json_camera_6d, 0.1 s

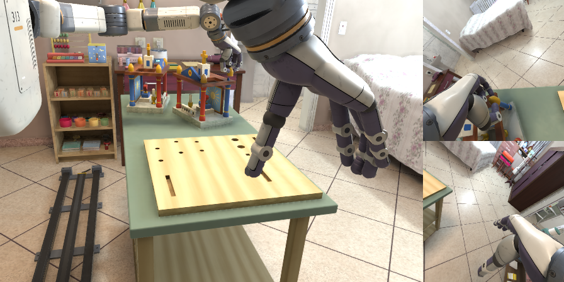R 101 23 360, -5 92 38, 96 -5 26, 96, tips 15 -12 123, 21 106 124, 4 106 125, -13 107 122, -28 104 102. L 70 -251 1239, -5 92 38, -70 24 -67, 9, tips 18 -30 107, 18 -62 108, 6 -44 65, -10 -42 58, -22 -41 53. Base. Camera 439, 5 -92 -38
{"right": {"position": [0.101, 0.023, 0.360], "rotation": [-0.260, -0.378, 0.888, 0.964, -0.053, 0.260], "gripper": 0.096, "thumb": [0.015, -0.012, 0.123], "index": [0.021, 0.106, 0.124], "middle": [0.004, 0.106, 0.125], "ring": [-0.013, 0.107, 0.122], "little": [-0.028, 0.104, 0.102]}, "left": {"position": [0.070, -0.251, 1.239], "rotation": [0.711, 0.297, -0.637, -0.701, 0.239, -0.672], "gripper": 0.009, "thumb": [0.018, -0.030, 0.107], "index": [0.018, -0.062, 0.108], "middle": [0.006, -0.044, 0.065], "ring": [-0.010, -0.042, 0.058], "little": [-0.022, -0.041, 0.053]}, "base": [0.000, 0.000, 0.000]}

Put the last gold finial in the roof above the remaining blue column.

{"right": {"position": [0.101, 0.023, 0.360], "rotation": [-0.260, -0.378, 0.888, 0.964, -0.053, 0.260], "gripper": 0.096, "thumb": [0.015, -0.012, 0.123], "index": [0.021, 0.106, 0.124], "middle": [0.004, 0.106, 0.125], "ring": [-0.013, 0.107, 0.122], "little": [-0.028, 0.104, 0.102]}, "left": {"position": [0.067, -0.268, 1.269], "rotation": [0.712, 0.298, -0.636, -0.701, 0.242, -0.671], "gripper": 0.000, "thumb": [0.018, -0.032, 0.105], "index": [0.019, -0.057, 0.106], "middle": [0.006, -0.044, 0.065], "ring": [-0.010, -0.042, 0.058], "little": [-0.022, -0.041, 0.053]}, "base": [0.000, 0.000, 0.000]}
